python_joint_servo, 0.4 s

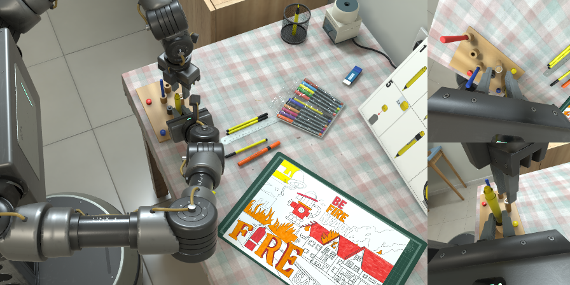R joints 91 16 -115 96 -8 18 77, 484 109 831, -17 85 -50, 98 20 0, 15. L joints 112 22 -119 109 -65 13 33, 498 174 835, 0 0 -100, 61 -79 0, 30. Torso joints 601. Base. Camera 398 -760 2107, 10 51 -86, 98 -20 0
right.servo_j([1.580, 0.271, -2.008, 1.668, -0.134, 0.308, 1.343])
right.gripper.move(0.015)
left.servo_j([1.959, 0.383, -2.068, 1.907, -1.133, 0.229, 0.568])
left.gripper.move(0.030)
torso.move(0.601)
base.move(0.000, 0.000, 0.000)

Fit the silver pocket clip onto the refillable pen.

right.gripper.move(0.000)
left.servo_j([1.945, 0.384, -2.070, 1.901, -1.128, 0.220, 0.579])
